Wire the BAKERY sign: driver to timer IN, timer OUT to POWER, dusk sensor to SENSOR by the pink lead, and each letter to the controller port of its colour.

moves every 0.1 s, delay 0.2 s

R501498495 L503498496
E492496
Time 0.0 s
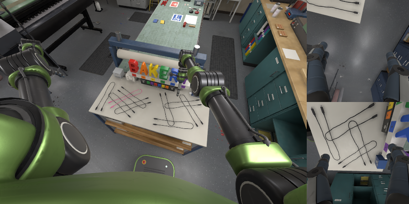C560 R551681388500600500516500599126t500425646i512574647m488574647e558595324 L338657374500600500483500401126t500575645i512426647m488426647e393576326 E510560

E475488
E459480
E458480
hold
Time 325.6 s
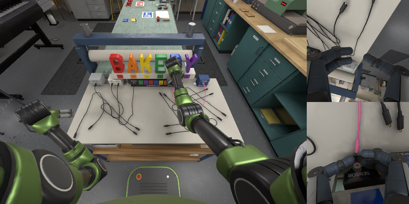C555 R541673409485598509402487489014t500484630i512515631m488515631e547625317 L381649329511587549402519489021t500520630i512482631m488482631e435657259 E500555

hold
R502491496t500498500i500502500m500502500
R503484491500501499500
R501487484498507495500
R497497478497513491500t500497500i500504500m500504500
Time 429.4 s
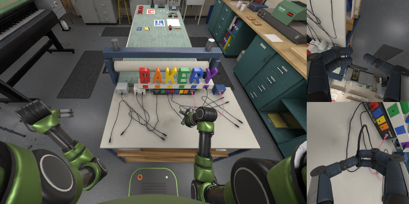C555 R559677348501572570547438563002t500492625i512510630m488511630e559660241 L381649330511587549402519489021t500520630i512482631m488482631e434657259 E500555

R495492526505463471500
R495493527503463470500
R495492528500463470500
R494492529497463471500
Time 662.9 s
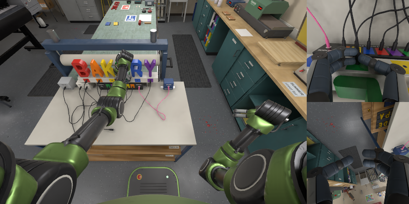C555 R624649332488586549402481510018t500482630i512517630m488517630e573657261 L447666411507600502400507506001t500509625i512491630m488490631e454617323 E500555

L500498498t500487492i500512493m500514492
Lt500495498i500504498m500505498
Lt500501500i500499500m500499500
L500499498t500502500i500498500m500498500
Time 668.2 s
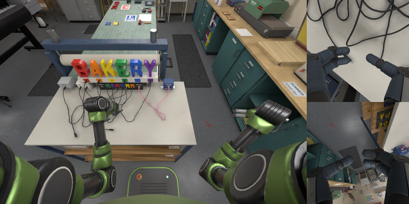C555 R624649331488586549402481510018t500482630i512517630m488517630e573657260 L434674339475597505577517562032t500525629i512476631m488476631e447659251 E500555

L493515472501456484500
L493516473501458484500
L494516478501464487500
L495516484501473490500
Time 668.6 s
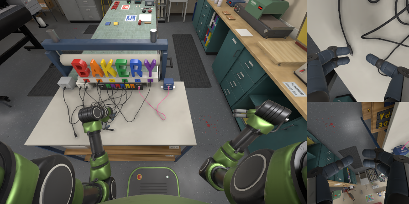C555 R624649331488586549402481510018t500482630i512517630m488517630e573657260 L432679330492600499540504592032t500525629i512476631m488476631e450660239 E500555

L497512490501484494500
L499507495500492497500
hold
hold
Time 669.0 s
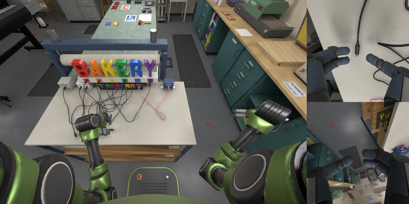C555 R624649332488586549402481510018t500482630i512517630m488517630e573657260 L431684325505600499508500600032t500525629i512476631m488476631e453659231 E500555

hold
hold
L500510499501501500500t500495500i500505500m500505500
L500519500501502500500
L500523500t500495500i500505500m500505500
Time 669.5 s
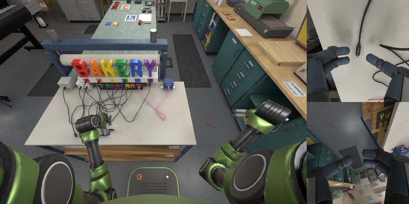C555 R624649332488586549402481510018t500482630i512517630m488517630e573657260 L431685324506600499505501600032t500525629i512476631m488476631e453659231 E500555

L499519500t500498499i500502499m500502499
L499514499t500495497i500505498m500504498
L500511498t500499500i500501500m500501500
L500508498
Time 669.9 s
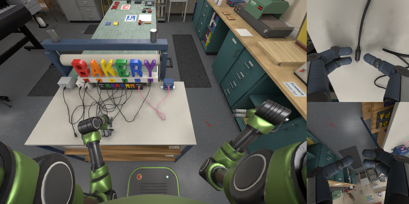C555 R624649332488586549402481510018t500482630i512517630m488517630e573657260 L431690324506600500507500600022t500520629i512481631m488481631e454658229 E500555

L500507498
Lt500502502
hold
hold
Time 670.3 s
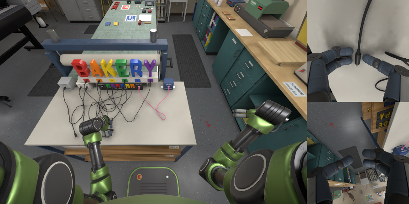C555 R624649332488586549402481510018t500482630i512517630m488517630e572657261 L431693325506600500507499600018t500518628i512483630m488482630e454658228 E500555

Lt500499502i500503501m500504500
Lt500497502i500504501m500505500
hold
Lt500497502i500504501m500505500
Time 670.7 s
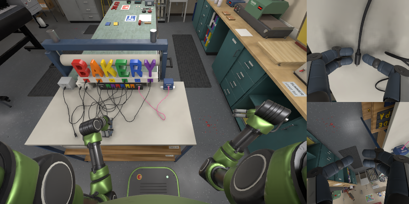C555 R624649332488586549402481510018t500482630i512517630m488517630e572657261 L430693325506600501507499600016t500517628i512484630m488484631e454658228 E500555

L500506497t500497502i500504501m500505500
Li500504501m500505500
Lt500503502i500504501m500499500
Lt500501501i500499500m500501499
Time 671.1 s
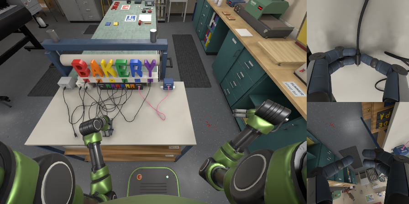C555 R624649332488586549402481510018t500482630i512517630m488517630e572657261 L430693325506600501507499600007t500513628i512489630m488488631e454658228 E500555

Lt500498499i500501499m500503498
Lt500495498i500502499m500506497
L500506498499500500500t500495498
hold
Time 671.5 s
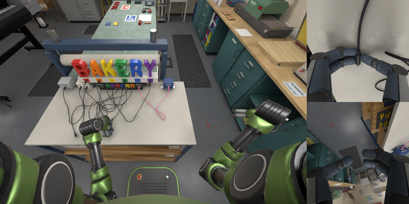C555 R624649332488586549402481510018t500482630i512517630m488517630e572657261 L431693325506600501507499600007t500513627i512490629m488489630e454658228 E500555

L500505498t500496499m500504498
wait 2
L500502498t500497500
L500500499i500501500m500503499
L500497499t500498500
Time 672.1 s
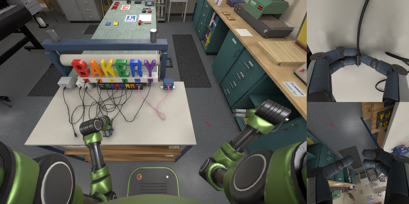C555 R624649332488586549402481510018t500482630i512517630m488517630e572657261 L431693325505600500507499600005t500512627i512490629m488490630e454658228 E500555

L499496499t500498500i500501500
L499496499i500501500m500503499
hold
L500498499
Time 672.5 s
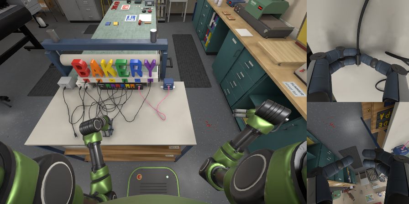C555 R624649332488587549402481510018t500482630i512517630m488517630e573657260 L431692324506600500507500600006t500513628i512490629m488489630e454658228 E500555

hold
L500499500
Lt500498500
Lt500496499i500503499m500504498
Lt500489494i500508496m500510495
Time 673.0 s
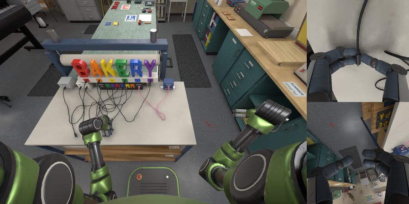C555 R624649332488586549402481510018t500482630i512517630m488517630e573657260 L431692324506600500507500600006t500513628i512489630m488489631e454658228 E500555

Lt500482486i500514491m500515490
Lt500480484i500516490m500518489
Li500516490
Lt500484488
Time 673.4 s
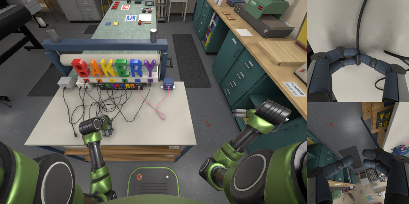C555 R624649332488586549402481510018t500482630i512517630m488517630e573657260 L431692324506600500507500600003t500511627i512490629m488490630e454658228 E500555

Lt500484488m500519488
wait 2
L499496499
L499493499
L499488499
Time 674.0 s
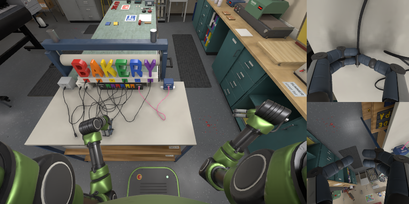C555 R624649332488586549402481510018t500482630i512517630m488517630e573657260 L431692324506600500507500600001t500509625i512491629m488490631e454658228 E500555

L500484499
L500478499
L500472500500501500500
L501466502500505501500
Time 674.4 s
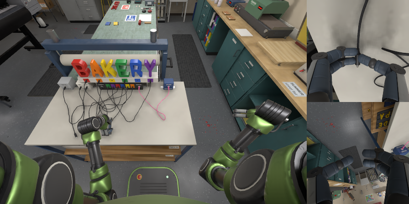C555 R624649332488586549402481510018t500482630i512517630m488517630e573657260 L431688324506600500507500600001t500509625i512491629m488490631e454658229 E500555

L503463505500511503500
L507465510500522507500
L511470516499532510500
L514477521499539513500
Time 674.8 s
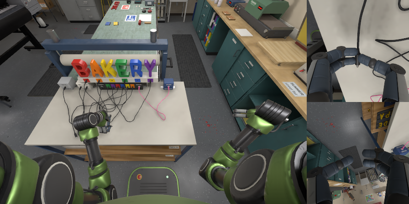C555 R624649332488586549402481510018t500482630i512517630m488517630e573657260 L431678325504600500513500599001t500509625i512491629m488490631e452659233 E500555

L515481523499543513500
L516485524499544513500
L516487524499544513500
L516489524500545513500
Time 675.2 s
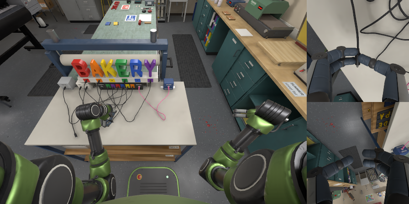C555 R624649332488587549402481510018t500482630i512517630m488517630e573657260 L435670332490599500552506585001t500509625i512491629m488490631e449660244 E500555

L516490524500545513500
L516491524502544513500
L516492524505544513500
L516493524509543512500
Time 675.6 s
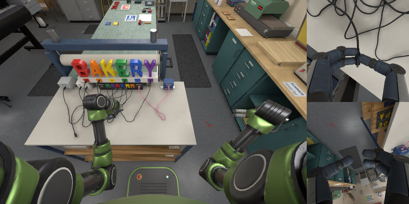C555 R624649331488586549402481510018t500482630i512517630m488517630e573657260 L440667340476597507584517551001t500509625i512491629m488490631e447659255 E500555

L515493523513542512500
L515494523515542513500
L514495522516541514500
L514496522516541515500
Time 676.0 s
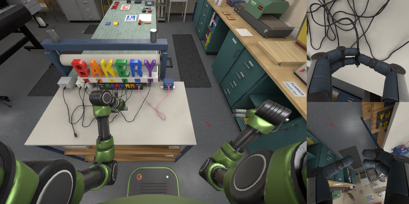C555 R624649331488586549402481510018t500482630i512517630m488517630e573657260 L445665348471591529596527510001t500509625i512491629m488490631e447658260 E500555

L514497522515541517500
L513497521514540519500
L512498521513540521500
L512498520512539523500
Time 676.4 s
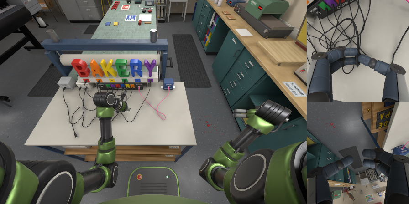C555 R624649331488586549402481510018t500482630i512517630m488517630e573657260 L449663356476580556586544474001t500509625i512491629m488490631e448659258 E500555

L511498520511539524500
L511498519510538525500
L511498519508538526500
L510498519506537528500
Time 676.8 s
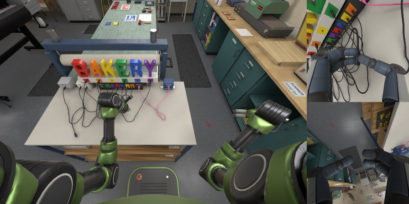C555 R624649331488586549402481510018t500482630i512517630m488517630e573657260 L453662363485566573555567451001t500509625i512491629m488490631e449659257 E500555

L510498519505537528500
L510498519503537529500
L510499519501537529500
L510498520499537529500
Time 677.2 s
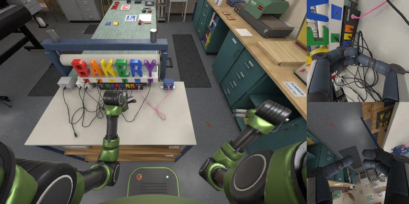C555 R624649331488586549402481510018t500482630i512517630m488517630e573657260 L457662370498559581510581442001t500509625i512491629m488490631e450658260 E500555

L510498520496536529500
L510498521494536528500
L511498522491537528500
L511498524488537526500
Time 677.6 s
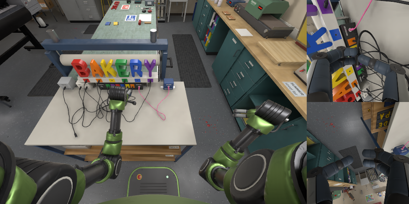C555 R624649331488586549402481510018t500482630i512517630m488517630e573657260 L460662377512562578462575446001t500509625i512491629m488490631e451657267 E500555

L512498526486537525500
L513499528483537523500
L513500529480536521500
L513500531477535517500
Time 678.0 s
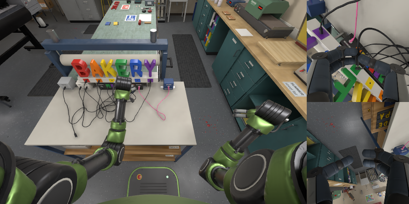C555 R624649331488586549402481510018t500482630i512517630m488517630e573657260 L464662384521575562424553462001t500509625i512491629m488490631e454652280 E500555

L514501533473534514500
L513502532471530510500
L511503530469525507500
L509505526475521505500
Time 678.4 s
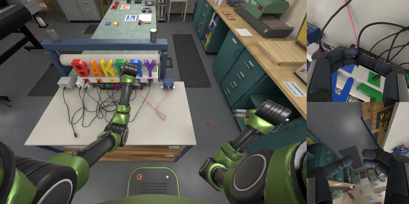C555 R624649331488586549402481510018t500482630i512517630m488517630e572657260 L469663394524592531406530484001t500509625i512491630m488490631e458642298 E500555

L506506523483518503500
L504506515492513502500
L501504508
hold
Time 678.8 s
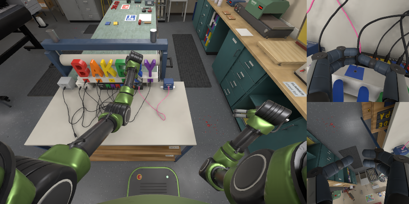C556 R624649331488587549402481510018t500482630i512517630m488517630e572657259 L471665402522598500402522500001t500509625i512491630m488490631e461623316 E500555

hold
hold
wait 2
L500500501503502499500
L500501504506503499500
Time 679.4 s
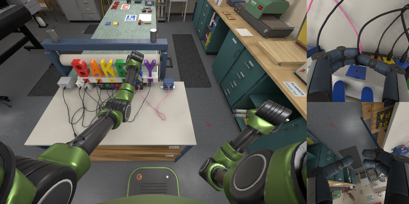C555 R624649331488586549402481510018t500482630i512517630m488517630e572657260 L472666404521598498402521504001t500509625i512491630m488490631e462620319 E500555

L500501506
L499500508
L499499509
L499499509
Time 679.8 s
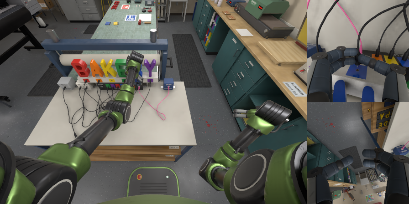C555 R624649331488586549402481510018t500482630i512517630m488517630e572657260 L472666405522598502403522507001t500509625i512491630m488490631e462621318 E500555

L499499508
L499498507
L499497507
L499496507
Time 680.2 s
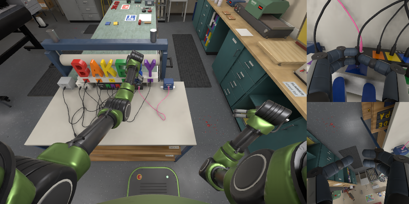C555 R624649331488586549402481510018t500482630i512517630m488517630e572657259 L472666408522598502403522508001t500509625i512491630m488490631e462618320 E500555

L499496507
hold
hold
hold
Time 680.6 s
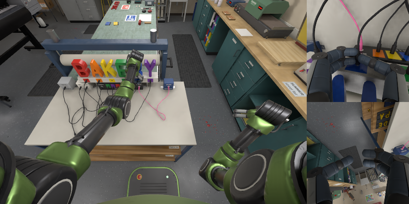C555 R624649331488586549402481510018t500482630i512517630m488517630e573657260 L472666410522598502403522508001t500509625i512491630m488490631e462616323 E500555

hold
L499498500
L499498499m500518488
L499499498t500489492i500511493m500513491
Lt500499500i500501498m500502496
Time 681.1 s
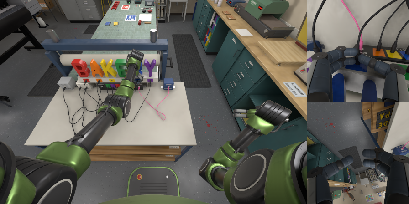C555 R624649331488586549402481510018t500482630i512517630m488517630e573657260 L472666410522598502403522508001t500509625i512491630m488490631e462615323 E500555

Lt500508504i500493501m500495499
Lt500509504i500492501m500494499
Lt500510504i500492501m500494500
L500499499t500505502i500496501
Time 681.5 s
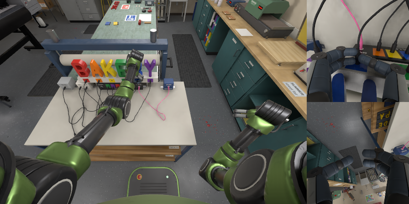C555 R624649331488586549402481510018t500482630i512517630m488517630e572657260 L472666410522598503403522508004t500510626i512490629m488488630e462616322 E500555

Lt500501500i500499500m500499500
Lt500499500
hold
hold
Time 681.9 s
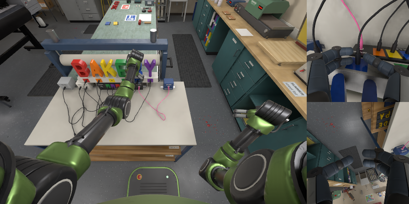C555 R624649331488586549402481510018t500482630i512517630m488517630e572657259 L472666410522598503403522508018t500519630i512483631m488483630e462616322 E500555

L497490494
L494481488501498500500t500504500i500496500m500496501
L490479479504489498500t500507500i500493500m500493501
L487485471509479495500
L484493464517473492500
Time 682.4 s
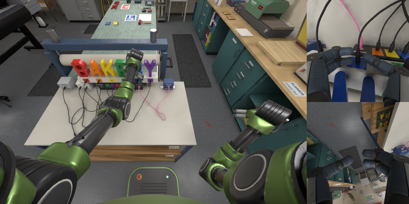C555 R624649331488586549402481510018t500482630i512517630m488517630e572657259 L471663408522598504403522507021t500520630i512481631m488482630e462617321 E500555

L482499460524472490500
L481502457527470488500
L480503456527467486500
L480503457524464482500
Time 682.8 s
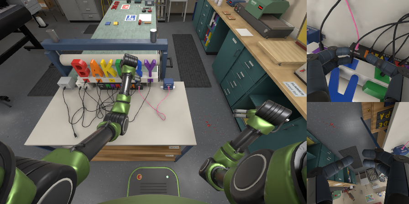C555 R624649331488586549402481510018t500482630i512517630m488517630e572657259 L467660398525593528406530485031t500525630i512476631m488477631e458633308 E500555

L480504459520463479500
L481505462516463476500
L482506464512463474500
L483506466509463472500
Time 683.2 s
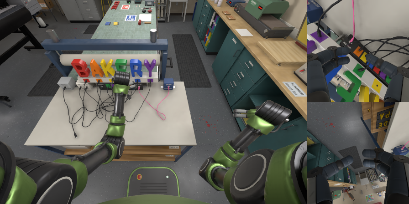C555 R624649331488586549402481510018t500482630i512517630m488517630e573657260 L461661386524576561424554463032t500525630i512476631m488476631e453650286 E500555

L483505467507463471500
L484505469504463470500
L485505470501463469500
L485505471498463469500
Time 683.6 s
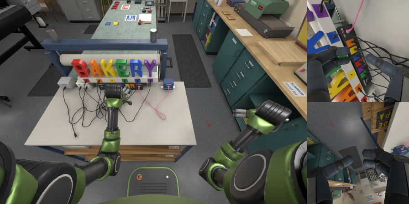C555 R624649331488586549402481510018t500482630i512517630m488517630e573657260 L456663376517562577463576446032t500525630i512476631m488476631e450656269 E500555

L485505472496464469500
L485505472494464469500
L485505472492464469500
L485505471490464469500
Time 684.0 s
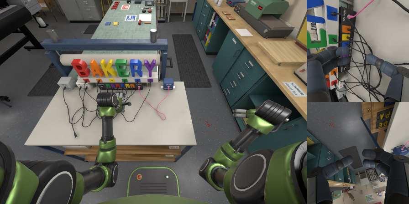C555 R624649331488586549402481510018t500482630i512517630m488517630e573657260 L451665367505559580513579440032t500525630i512476631m488476631e448659258 E500555

L484505470489464470500
L483506469487464471500
L482506469485464473500
L481506467483464474500
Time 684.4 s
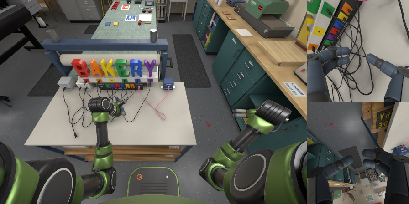C555 R624649331488586549402481510018t500482630i512517630m488517630e573657260 L446667358496567574560561448032t500525630i512476631m488476631e448659252 E500555

L481507466482463475500
L479508464481463477500
L478509462480462479500
L477509460479462480500
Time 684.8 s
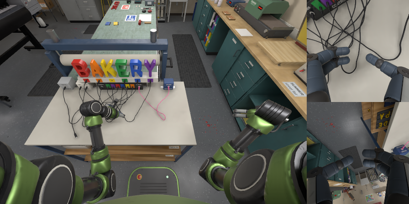C555 R624649331488586549402481510018t500482630i512517630m488517630e573657260 L441669349491579560587536467032t500525630i512476631m488476631e448660248 E500555

L476510459479461482500
L475511458478461483500
L474512457478460485500
L474513457478461486500
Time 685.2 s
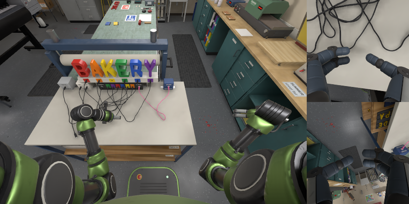C555 R624649332488586549402481510018t500482630i512517630m488517630e573657260 L433672335490594534599508506032t500525630i512476631m488476631e448660245 E500555

L475513459478462487500
L479513465481467488500
L484512474484474491500
L491509483490484495500
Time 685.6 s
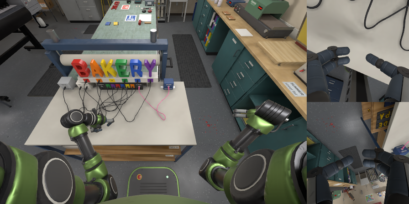C555 R624649332488586549402481510018t500482630i512517630m488517630e573657260 L425677321497600508589499546032t500525630i512476631m488476631e450660242 E500555

hold
L498501496498497499500
hold
hold
